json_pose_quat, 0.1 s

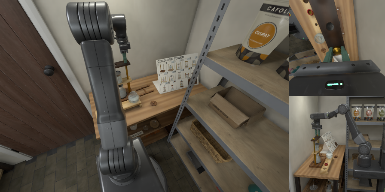R 602 -219 1065, 0 -1 -100, 98 -20 0, 26. Base. Camera -95 -35 1458, 61 -29 -73, -43 -90 0
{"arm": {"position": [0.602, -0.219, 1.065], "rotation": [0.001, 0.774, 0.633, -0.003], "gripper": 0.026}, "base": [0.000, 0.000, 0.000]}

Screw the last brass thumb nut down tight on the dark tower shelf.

{"arm": {"position": [0.600, -0.220, 1.064], "rotation": [0.000, 0.902, 0.431, -0.003], "gripper": 0.000}}
